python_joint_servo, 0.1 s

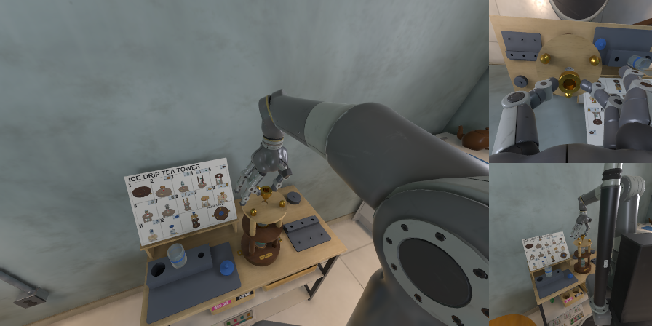R joints -1 1 17 100 -27 95 -126, 474 143 385, -1 3 -100, -43 90 3, 38, tips 0 -34 175, 30 94 176, 0 28 178, -30 95 176. Torso joints 645. Base. Camera 27 167 811, 81 9 -58, 12 -99 0
arm.servo_j([-0.018, 0.014, 0.297, 1.748, -0.470, 1.653, -2.208])
arm.gripper.move(0.038)
arm.move_thumb(0.000, -0.034, 0.175)
arm.move_index(0.030, 0.094, 0.176)
arm.move_middle(0.000, 0.028, 0.178)
arm.move_ring(-0.030, 0.095, 0.176)
torso.move(0.645)
base.move(0.000, 0.000, 0.000)

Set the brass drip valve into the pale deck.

arm.servo_j([-0.021, 0.018, 0.299, 1.763, -0.461, 1.630, -2.192])
arm.gripper.move(0.024)
arm.move_thumb(0.000, -0.022, 0.173)
arm.move_middle(0.000, 0.011, 0.173)
